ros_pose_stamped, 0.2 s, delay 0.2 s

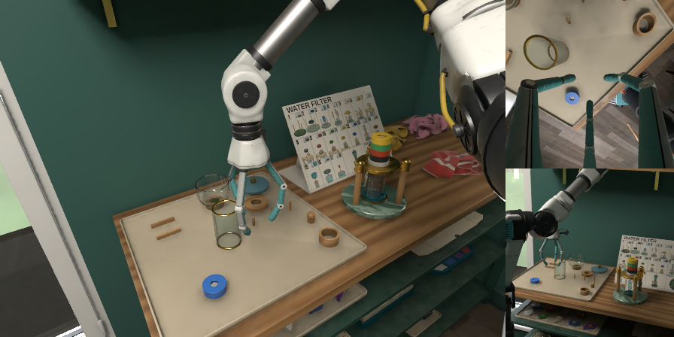R 380 -379 147, 0 -1 -100, -81 59 0, 65, tips 0 -39 200, 34 19 199, -34 19 199. Base. Camera 225 164 575, 23 -85 -47, -97 -23 -6
pose: {position: {x: 0.3801, y: -0.3793, z: 0.1473}, orientation: {x: 0.455, y: -0.890, z: 0.003, w: 0.004}}
gripper: {position: 0.0651}
thumb: {thumb_x: 0.0000, thumb_y: -0.0391, thumb_z: 0.1996}
index: {index_x: 0.0338, index_y: 0.0194, index_z: 0.1992}
middle: {middle_x: -0.0336, middle_y: 0.0193, middle_z: 0.1992}
base: {forward: 0.0000, left: 0.0000, turn_left: 0.000}

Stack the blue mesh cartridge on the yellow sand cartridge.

pose: {position: {x: 0.4462, y: -0.3024, z: 0.1049}, orientation: {x: 0.455, y: -0.890, z: 0.002, w: -0.002}}
index: {index_x: 0.0341, index_y: 0.0195, index_z: 0.1992}
middle: {middle_x: -0.0339, middle_y: 0.0189, middle_z: 0.1993}
base: {forward: 0.0001, left: 0.0001, turn_left: 0.000}
